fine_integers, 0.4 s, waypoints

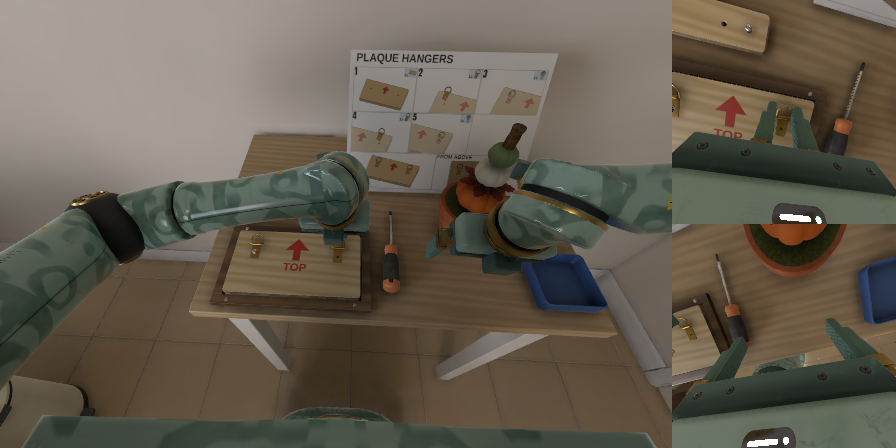R 374 -209 118, 29 -3 -96, -9 -100 0, 110. L 454 9 61, 33 -1 -94, -4 -100 0, 22. Base. Head 1 54. Camera 140 1 515, 59 1 -80, 2 -100 0
37359,-20931,11819,30895,-1451,4562,11000,45448,893,6123,30934,-599,5261,2220,0,0,0,237,9348

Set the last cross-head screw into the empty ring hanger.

37380,-20905,11811,30892,-1451,4557,11000,54523,6796,6105,31468,-492,739,2221,15,-1,0,243,9346
